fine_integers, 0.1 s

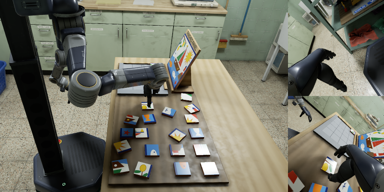R 385 -307 880, 0 0 -100, 28 96 0, 63, tips 15 8 124, 24 86 126, 6 86 126, -10 40 66, -21 39 59. L 104 289 506, 0 0 -100, -100 0 0, 96, tips 15 12 123, 21 -106 124, 4 -106 125, -13 -107 122, -28 -104 102. Base. Camera 14 -1111 1541, 32 74 -59, 93 -36 5
38502,-30742,87957,-4477,-31094,40,6312,1476,818,12430,2386,8631,12561,647,8629,12552,-975,4016,6620,-2124,3935,5931,10443,28925,50591,22209,-22201,-34,9600,1505,1199,12309,2110,-10568,12423,400,-10622,12529,-1254,-10690,12154,-2815,-10438,10221,0,0,0

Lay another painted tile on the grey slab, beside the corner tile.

38486,-30627,87882,-4477,-31093,52,6340,1490,795,12429,2378,8655,12554,643,8645,12554,-980,4014,6628,-2103,3945,5931,10441,28940,50585,22209,-22203,-19,9600,1505,1199,12309,2110,-10566,12423,400,-10620,12530,-1254,-10690,12154,-2815,-10437,10222,-18,-16,-1
